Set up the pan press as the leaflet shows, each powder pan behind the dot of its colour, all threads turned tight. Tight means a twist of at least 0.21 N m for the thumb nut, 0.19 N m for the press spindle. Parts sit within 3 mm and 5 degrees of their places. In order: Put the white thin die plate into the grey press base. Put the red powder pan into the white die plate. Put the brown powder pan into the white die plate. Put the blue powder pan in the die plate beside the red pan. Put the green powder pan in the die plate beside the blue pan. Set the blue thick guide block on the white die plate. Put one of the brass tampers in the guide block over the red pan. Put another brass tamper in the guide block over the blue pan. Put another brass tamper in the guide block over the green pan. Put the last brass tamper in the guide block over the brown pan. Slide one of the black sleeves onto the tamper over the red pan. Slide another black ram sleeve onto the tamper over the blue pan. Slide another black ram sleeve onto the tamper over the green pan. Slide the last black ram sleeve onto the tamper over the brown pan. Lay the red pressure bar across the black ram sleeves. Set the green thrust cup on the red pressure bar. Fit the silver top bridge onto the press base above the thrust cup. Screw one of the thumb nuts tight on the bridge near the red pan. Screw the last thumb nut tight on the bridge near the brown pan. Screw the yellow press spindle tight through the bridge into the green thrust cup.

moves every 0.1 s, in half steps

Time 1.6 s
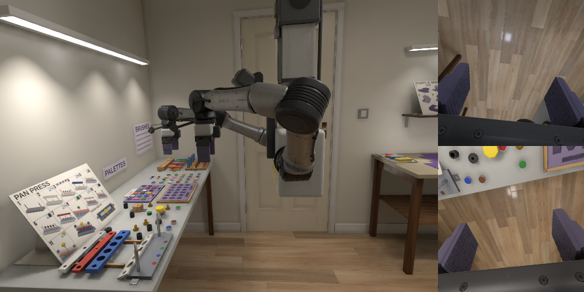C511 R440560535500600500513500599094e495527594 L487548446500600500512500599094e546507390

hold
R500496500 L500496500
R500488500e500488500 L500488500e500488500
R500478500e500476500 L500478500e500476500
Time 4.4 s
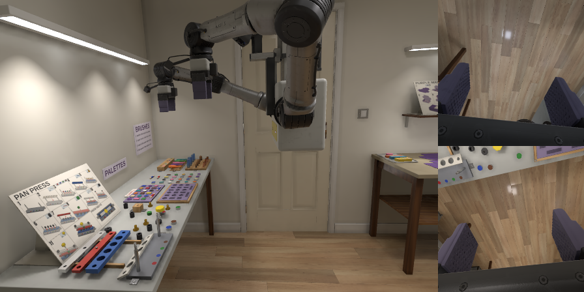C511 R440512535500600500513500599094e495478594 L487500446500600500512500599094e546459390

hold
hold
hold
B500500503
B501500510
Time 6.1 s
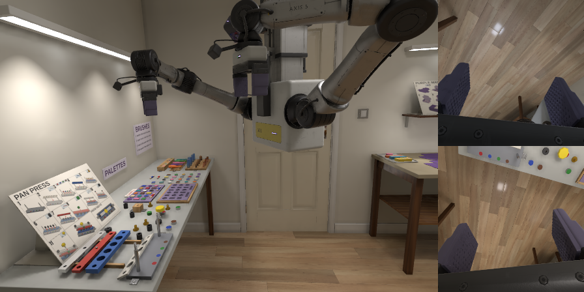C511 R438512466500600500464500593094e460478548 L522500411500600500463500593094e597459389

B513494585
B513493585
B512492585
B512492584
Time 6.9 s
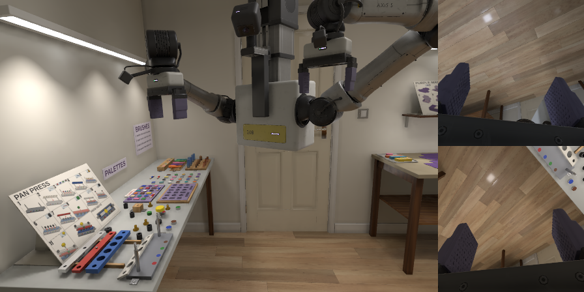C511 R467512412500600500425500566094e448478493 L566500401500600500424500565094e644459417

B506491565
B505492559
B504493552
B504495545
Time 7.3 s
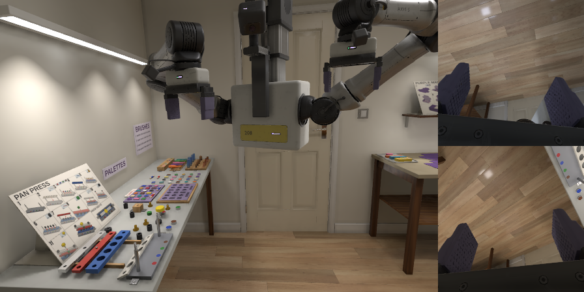C511 R483512399500600500415500552094e451478475 L582500405500600500415500552094e657459434

B503495537
B501496529
B501497521
B501499513
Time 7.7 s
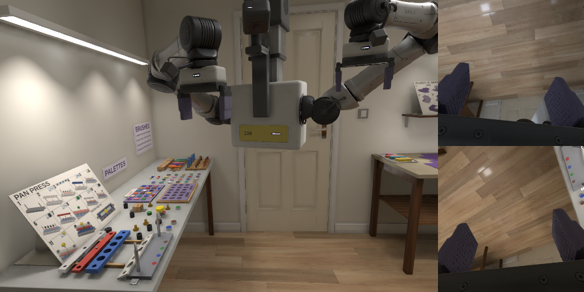C511 R490512394500600500411500546094e453478465 L590500408500600500411500545094e663459444

hold
hold
hold
hold
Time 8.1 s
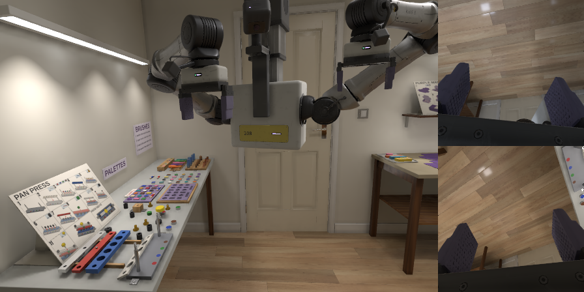C511 R491512393500600500411500545094e454478464 L590500408500600500411500545094e663459445

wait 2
R500502500501502498500
R504506499500504494500
R506512500499508487500
R510516501499512481500e481510507
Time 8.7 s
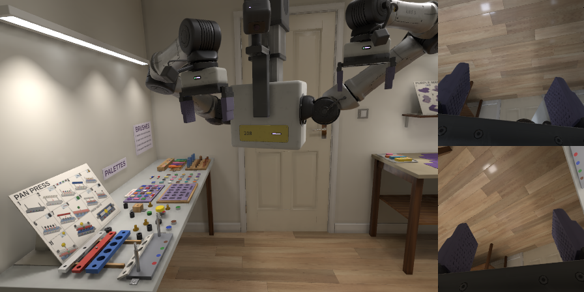C511 R492514393506600500413506549094e452480464 L590500408500600500411500545094e663459445

R513520499499516475500e476512510
R517522499499520466500e472516511
R519524499501526461500e465524513
R521522500504532455500e460530516
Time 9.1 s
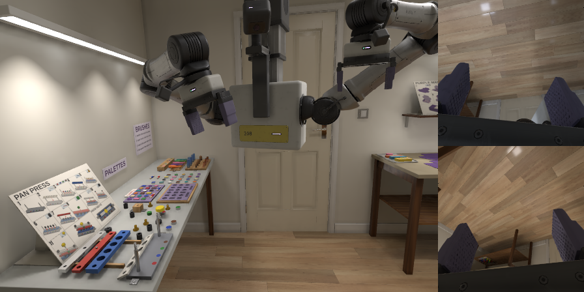C511 R496518393530595497426526562094e447483467 L590500408500600500411500545094e663459445

R521518500508538450500e455534520
R521516500512544445500e452536522
R516510501515550440500e449540527
R511506497523554434500e448544531
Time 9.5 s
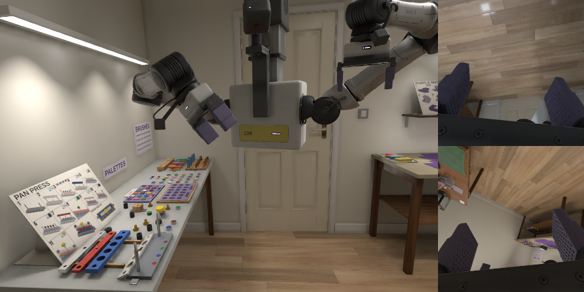C511 R500521393564576488466542584094e437490471 L590500408500600500411500545094e663459445

R502500494529560429500e446546535
R489496488535564427500
R473494486542568425500e445554547
R457496484548570420500e448546550
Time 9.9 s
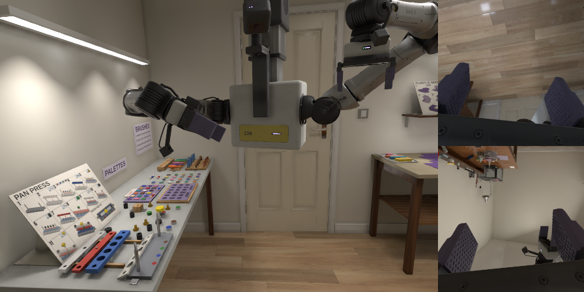C511 R497520390586540467528517594094e426501479 L590500408500600500411500545094e663459445

R441504481555572418500
R420516481561574418500
R402528485564574414500
R386544490566576413500
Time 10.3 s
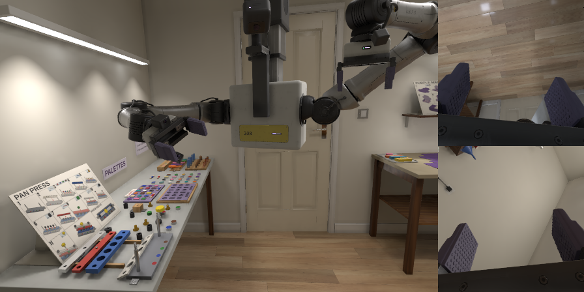C511 R479524387573511433563449559094e416512492 L590500408500600500411500545094e663459445

R377562500568576413500
R370580513570578414500
R365598530570580414500
R367608551570580416500e473528580
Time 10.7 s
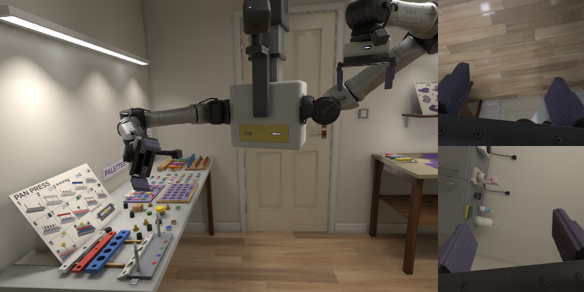C511 R451542391534519408527404490094e408520507 L590500408500600500411500545094e663459445

R373616572567580419500
R382622591565580425500
R398620608563580431500
R415614623562578437500
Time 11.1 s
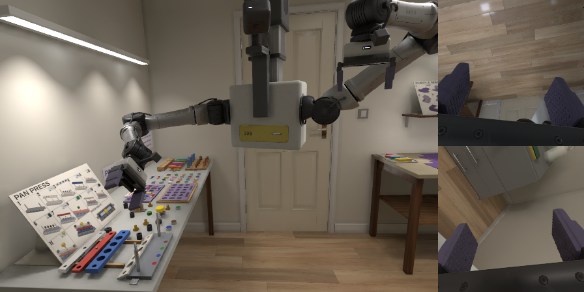C511 R428568412499554416457424452094e404525525 L590500408500600500411500545094e663459445

R432606635558576442500
R450594640556572449500
R466582642554568455500
R481566640553564461500
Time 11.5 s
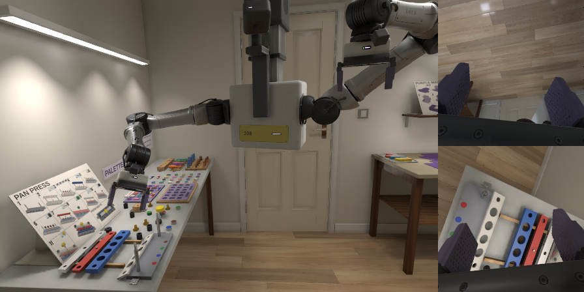C511 R418587442488585448413466464094e403526540 L590500408500600500411500545094e663459445

R491554635549558466500
R500540623545550473500
R506530610540544478500
R508520596534538483500
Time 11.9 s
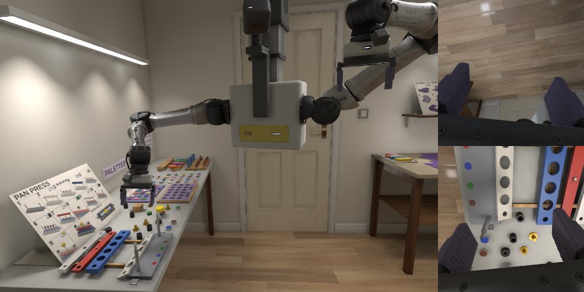C511 R419595467494598481401492493094e404525551 L590500408500600500411500545094e663459445

R510514582531530486500
R509508565526524489500
R508504546519518491500
R506502531512510495500
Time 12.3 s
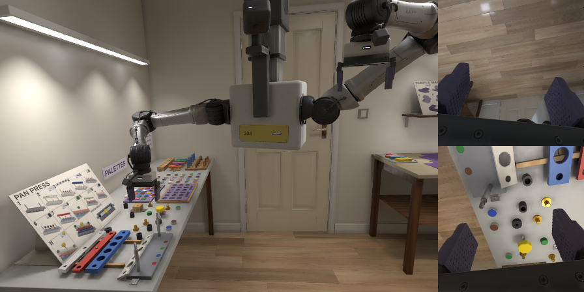C511 R421596480500600498400500509094e405524557 L590500408500600500411500545094e663459445

R502502515507504498500
R501500504
hold
hold
hold
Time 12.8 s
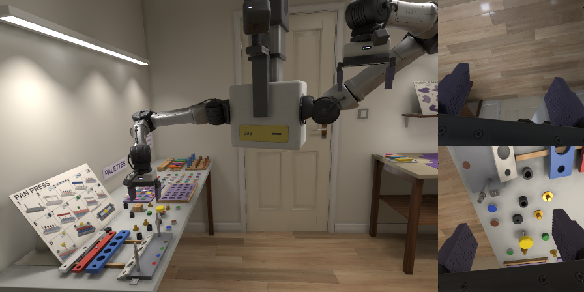C511 R421596482500600500400500510094e405524558 L590500408500600500411500545094e663459445

R498510485499500498460
R495522467499500496460
R493534446498500491460
R491542431499500487460
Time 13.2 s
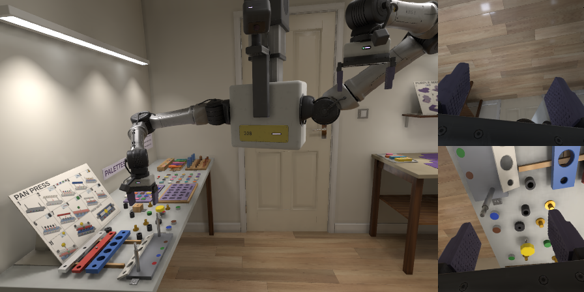C511 R420600476504600500401504510080e404526551 L590500408500600500411500545094e663459445

R490550424499500483467
R490554424497500480500
R492560427497502480500
R493566431497500482500
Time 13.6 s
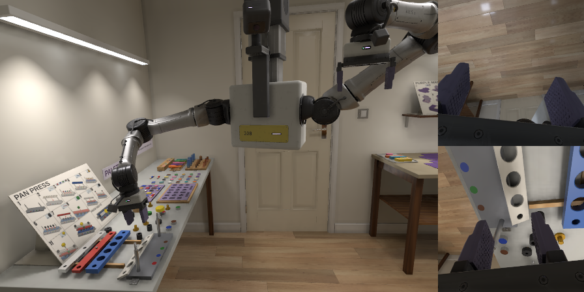C511 R418612460517598499402517510047e405534535 L590500408500600500411500545094e663459445

R495572445498500485500
R497572460498500487500
R498564477498500491500
R498548491499500496500
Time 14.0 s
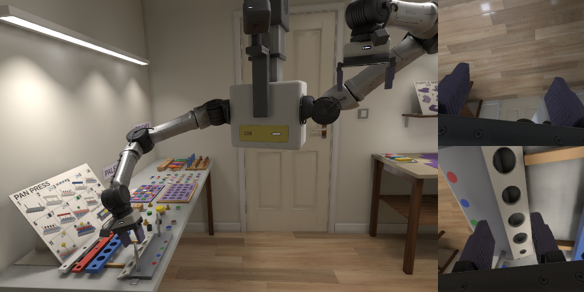C511 R417626450527596497404527509047e408544524 L590500408500600500411500545094e663459445

R498526499
hold
hold
R500500500
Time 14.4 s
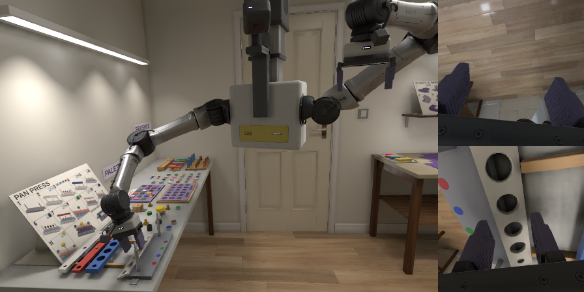C511 R417630450528596497404528509047e409546523 L590500408500600500411500545094e663459445

R500504500
R504514499
R509526498e505506489
R510530501
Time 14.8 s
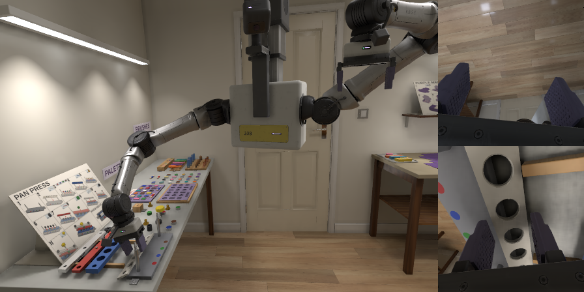C511 R418634450528596498404528509047e410547522 L590500408500600500411500545094e663459445

R508526500
R504516501
hold
hold
R501502498498500499491
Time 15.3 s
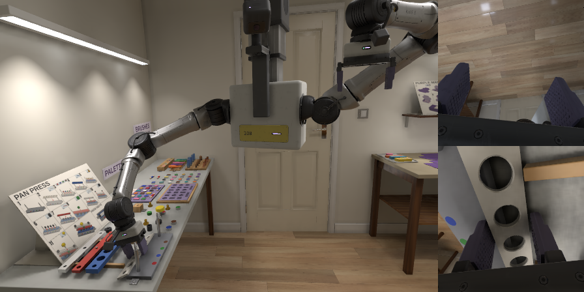C511 R419636450527596497404528509047e411548521 L590500408500600500411500545094e663459445

hold
hold
R501502498501500498500
hold
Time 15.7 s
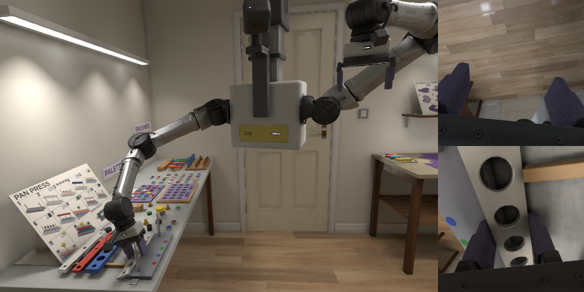C511 R419636450528596497405528510042e411548521 L590500408500600500411500545094e663459445

R500500500500500500500
hold
R501500502500500500495
R502496501499500502500
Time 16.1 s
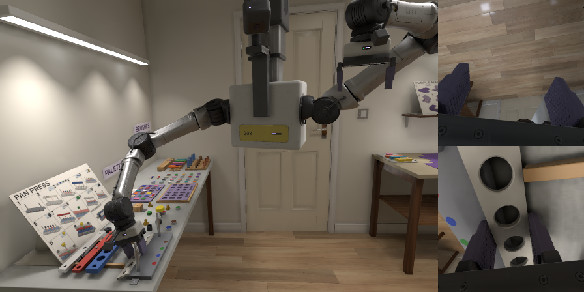C511 R419636450528596497404528510042e411548521 L590500408500600500411500545094e663459445

R502490501500500506500
R502482494501500513500
R499476489502500523500
R493476481503500532500
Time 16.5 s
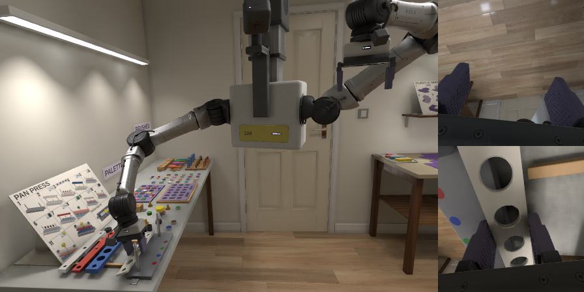C511 R419632449515599498402516510042e410546521 L590500408500600500411500545094e663459445

R485482473505500535500
R475488472504500537500
R464496479504500537500
R461504491504500530500
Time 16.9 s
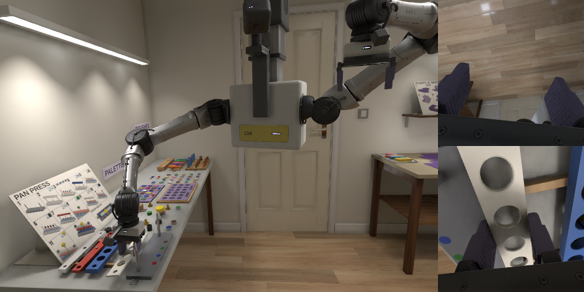C511 R413631444490599501401489510042e410544515 L590500408500600500411500545094e663459445

R463514498502500523500
R473514501501500517500
R489508503
hold
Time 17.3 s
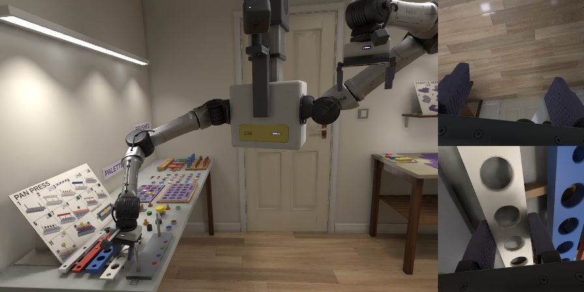C511 R409633444480598502403480510042e411544512 L590500408500600500411500545094e663459445

hold
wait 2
R500510500499500498500
R498518499
R500514500e502500492
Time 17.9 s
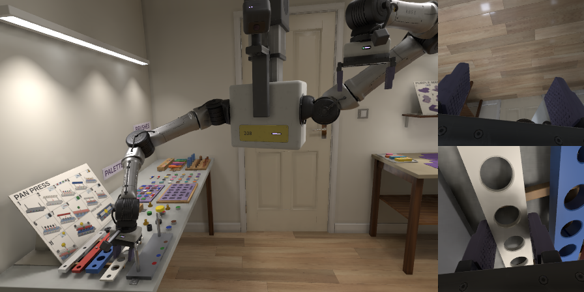C511 R408634444481598502402481510042e412546512 L590500408500600500411500545094e663459445

Re500496494
hold
hold
R500502500500500500510
R500502500500500500509
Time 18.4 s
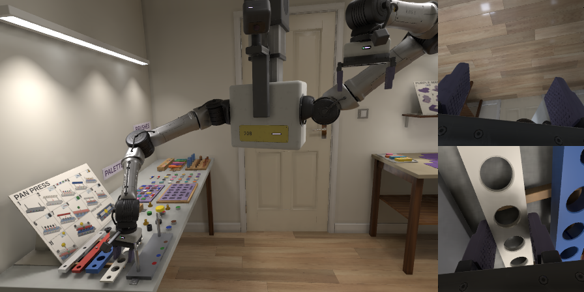C511 R408635444481598502402481510042e412545512 L590500408500600500411500545094e663459445

hold
hold
hold
hold
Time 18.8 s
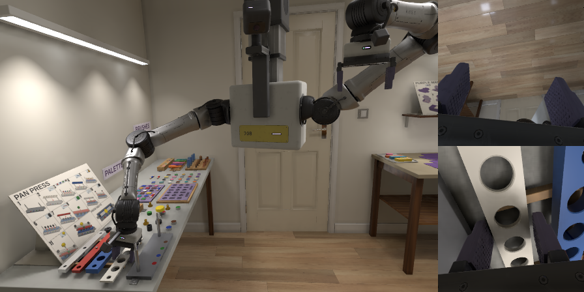C511 R408635444481598502402481510051e412545512 L590500408500600500411500545094e663459445

R499498502499500498500
R500498508498500491500
R502500515499500487500
R503500520500500485500
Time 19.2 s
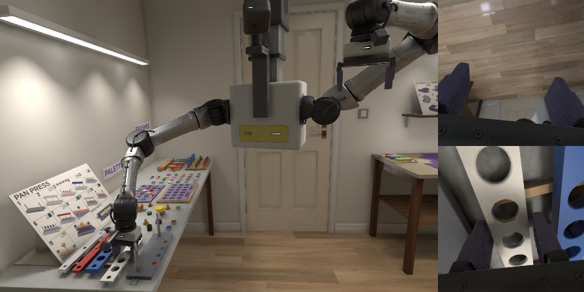C511 R409635446487599501401487510051e411545514 L590500408500600500411500545094e663459445

R503498520499500483500
R501498519499500481500
R501498519499500483500
hold
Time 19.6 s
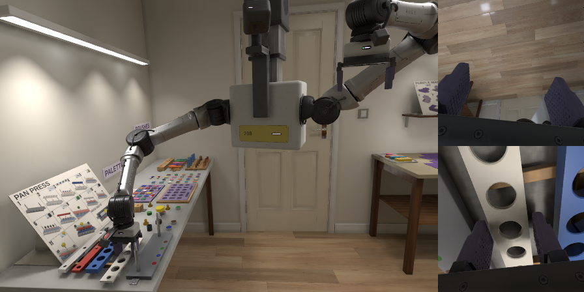C511 R409635450499600500400499510051e410545519 L590500408500600500411500545094e663459445

R501500504
hold
hold
R500500500501500498481
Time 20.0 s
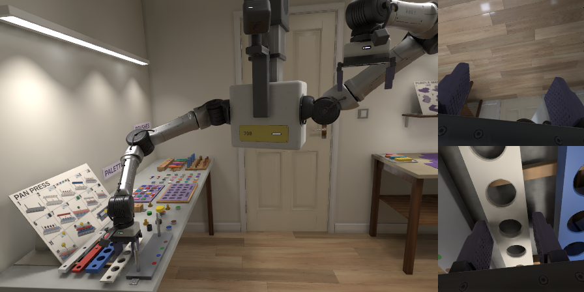C511 R409635450500600500400500510051e409545519 L590500408500600500411500545094e663459445

hold
R500500500500500500500
hold
hold
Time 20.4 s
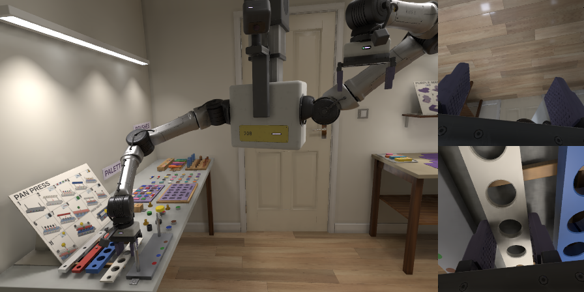C511 R409635450500600500400500510042e409545519 L590500408500600500411500545094e663459445

hold
R500496500
R500478500
R504454501
R513426504
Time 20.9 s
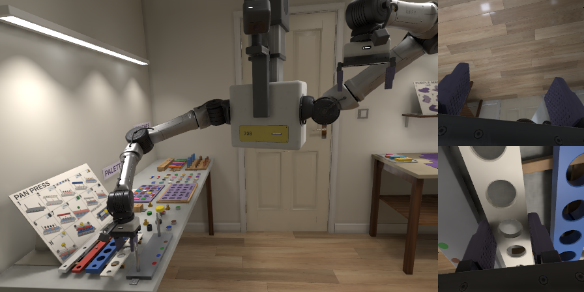C511 R410628451500600500400500510042e408542521 L590500408500600500411500545094e663459445

R526408510
R540404513e483448530
R551406519e487456532
R559414521e490464528
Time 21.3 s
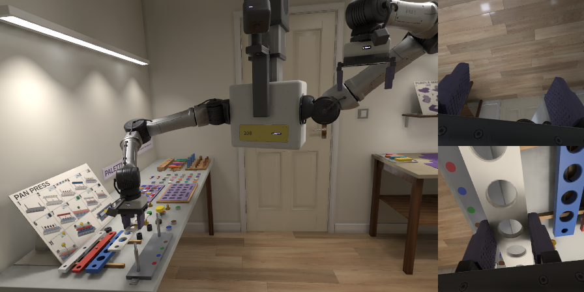C511 R417611453500600500400500510042e405533528 L590500408500600500411500545094e663459445

R562428522
R555460520
R544492515
R526526510
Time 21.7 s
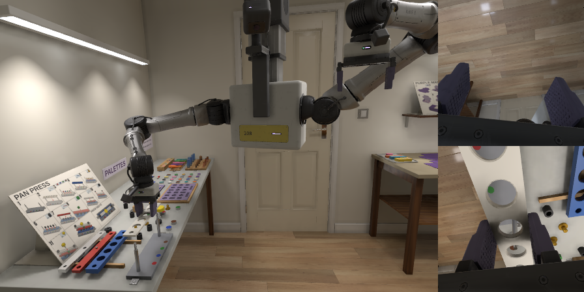C511 R429601457500600500401500510042e404530531 L590500408500600500411500545094e663459445

R512540503
R502530501
hold
hold
hold
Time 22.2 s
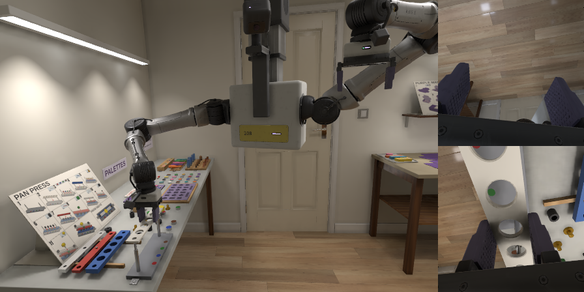C511 R430607458500600500400500510042e405532530 L590500408500600500411500545094e663459445

R501520498
R501538498
R502542501
R500532500498500499500
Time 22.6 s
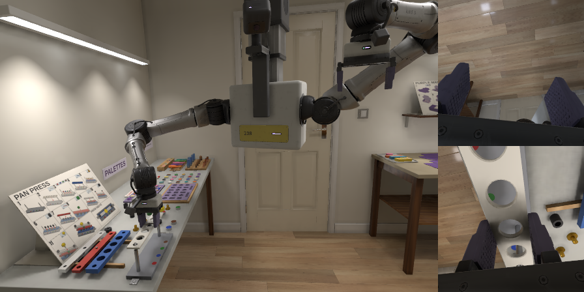C511 R430612457500600500400500510042e405535529 L590500408500600500411500545094e663459445

R500524500
R500518500
R500510500
hold
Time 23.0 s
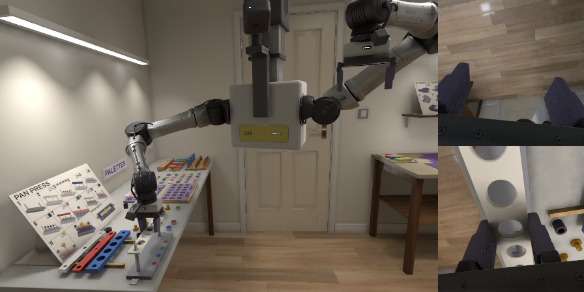C511 R430617457501600500400501510042e406537528 L590500408500600500411500545094e663459445

hold
hold
R500518500
R500540500e504510485
R500558500e507520481
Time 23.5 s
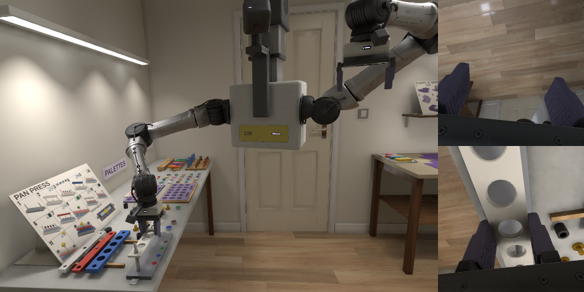C511 R430621458501600500400501510042e406538527 L590500408500600500411500545094e663459445

R499560498
R500556500
R500542500
R500528500
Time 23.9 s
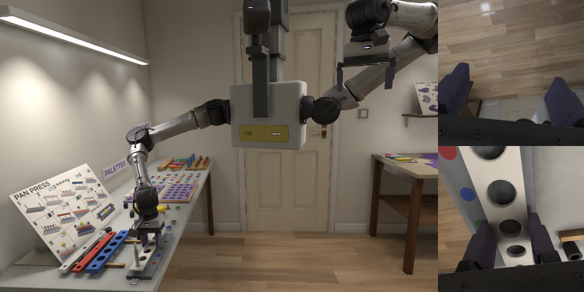C511 R430633457501600500400501510042e408543524 L590500408500600500411500545094e663459445

R500518500
R500508500
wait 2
R500502500500500500510
R500502500500500500509
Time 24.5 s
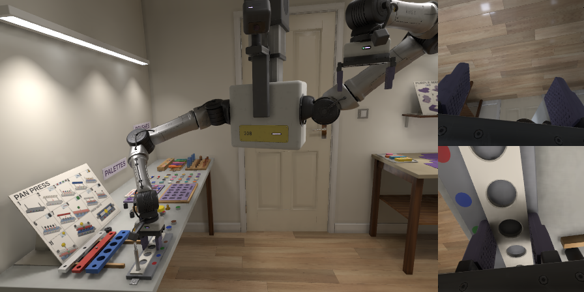C511 R430635457500600500400500510042e409545523 L590500408500600500411500545094e663459445

hold
hold
hold
hold
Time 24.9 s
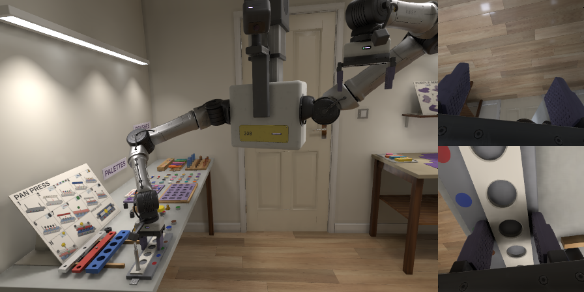C511 R430635457500600500401500510050e409545523 L590500408500600500411500545094e663459445

R500488500
R499466502
R498438508
R496414520
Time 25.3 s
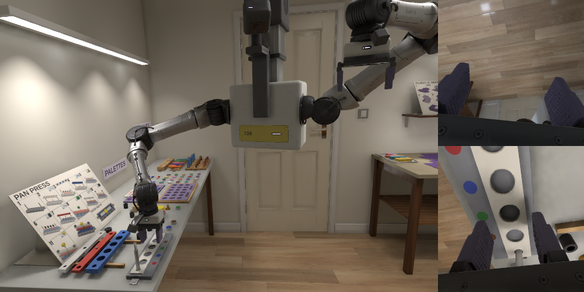C511 R430626459500600500400500510051e407541526 L590500408500600500411500545094e663459445

R497408541500502500500
R495412563e483444574
R493430583
R492448595
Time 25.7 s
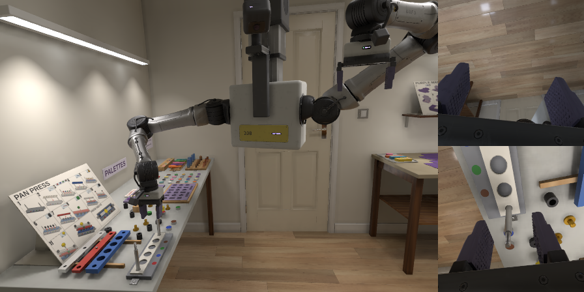C511 R429610470500600499401500511051e404531541 L590500408500600500411500545094e663459445

R493468606
R491482612501502498500
R491494612
R491502612502502501500
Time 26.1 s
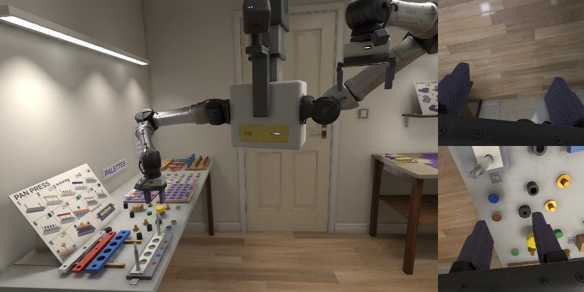C511 R427605496501600499401501512051e407524564 L590500408500600500411500545094e663459445

R491506612
R491512612
R489518611500502500500
R490526607e539466574
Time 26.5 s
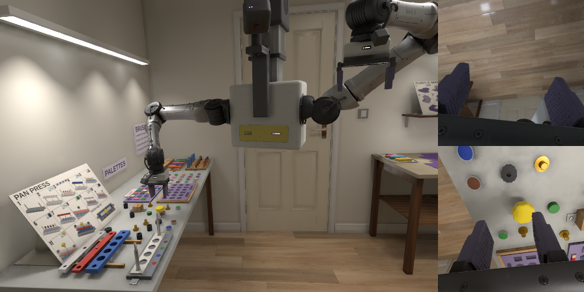C511 R425608519500600500401500513051e414516584 L590500408500600500411500545094e663459445

R492540602e534474557
R493556590e520486531
R494562565e504500507
R496560534
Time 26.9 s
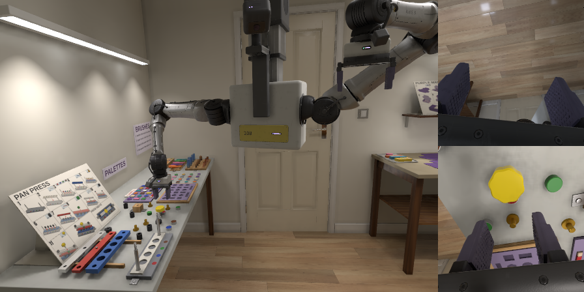C511 R424618535500600500401500513051e419513592 L590500408500600500411500545094e663459445

R499544510
R500522500
hold
hold
